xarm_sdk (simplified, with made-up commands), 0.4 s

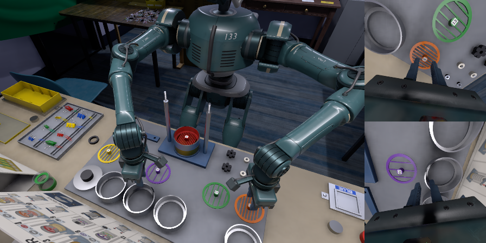R 602 -66 72, 0 0 -100, 95 31 0, 23. L 526 278 62, 0 0 -100, -92 -39 0, 30. Base. Camera 859 208 672, -64 -30 -70, -41 91 -2
right.set_servo_cartesian([601.8, -66.3, 72.3, -179.9, 0.2, 108.2])
right.set_gripper_position(181)
left.set_servo_cartesian([526.1, 278.5, 62.2, 179.9, 0.3, -67.1])
left.set_gripper_position(232)
base.move(0.0, 0.0, 0.0)

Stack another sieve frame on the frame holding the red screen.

right.set_servo_cartesian([602.8, -65.0, 45.0, -180.3, -0.1, 108.2])
right.set_gripper_position(96)
left.set_gripper_position(236)
base.move(0.0, 0.1, 0.0)
